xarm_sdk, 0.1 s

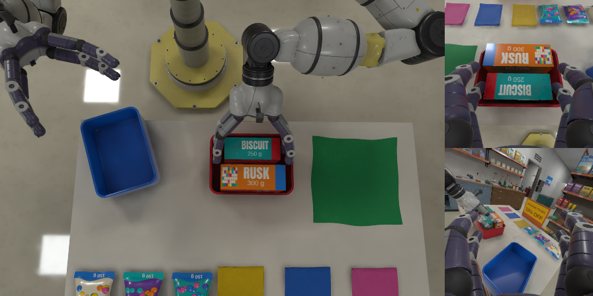R 611 -102 375, 53 84 -7, 82 -49 30, 202, tips 29 -117 235, 29 116 235, -29 116 235, -29 -116 235. L 639 363 137, 70 11 -71, 16 -99 0, 194, tips 29 110 234, 29 -110 235, -29 -103 236, -29 107 235. Camera 820 303 1129, -18 -3 -98, -17 99 0
right.set_servo_cartesian([610.9, -101.8, 375.1, 103.1, -71.9, 135.3])
right.set_gripper_position(850)
right.move_thumb(29.5, -116.6, 234.7)
right.move_index(29.5, 116.4, 234.7)
right.move_middle(-29.5, 116.4, 234.7)
right.move_ring(-29.5, -116.4, 234.7)
left.set_servo_cartesian([639.4, 363.5, 137.2, 180.0, -45.1, 9.0])
left.set_gripper_position(819)
left.move_thumb(29.4, 109.7, 234.3)
left.move_index(29.5, -110.1, 234.5)
left.move_middle(-29.5, -103.5, 236.3)
left.move_ring(-29.5, 106.7, 235.2)

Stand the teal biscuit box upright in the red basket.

right.set_servo_cartesian([610.9, -101.6, 375.1, 103.1, -71.9, 135.4])
left.set_servo_cartesian([639.2, 364.5, 138.2, 179.9, -45.1, 9.1])
left.set_gripper_position(837)
left.move_thumb(29.4, 113.7, 234.3)
left.move_index(29.5, -113.1, 234.5)
left.move_middle(-29.5, -112.5, 234.3)
left.move_ring(-29.5, 113.7, 234.2)
